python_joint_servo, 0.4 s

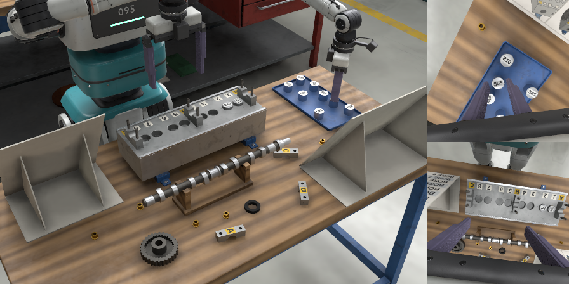R joints 117 9 -88 92 -63 95 -96, 371 26 294, 0 0 -100, 0 100 0, 128. L joints 82 83 -93 78 91 -79 -145, 396 596 51, 0 0 -100, 65 -76 0, 40. Torso joints 373. Base. Camera 1396 -513 995, -66 42 -62, 54 84 0
right.servo_j([2.044, 0.155, -1.540, 1.602, -1.099, 1.653, -1.667])
right.gripper.move(0.128)
left.servo_j([1.424, 1.452, -1.623, 1.355, 1.596, -1.374, -2.531])
left.gripper.move(0.040)
torso.move(0.373)
base.move(0.000, 0.000, 0.000)

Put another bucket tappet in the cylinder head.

right.servo_j([2.042, 0.155, -1.542, 1.605, -1.102, 1.650, -1.666])
left.servo_j([1.455, 1.435, -1.724, 1.338, 1.618, -1.308, -2.534])
left.gripper.move(0.000)
torso.move(0.374)
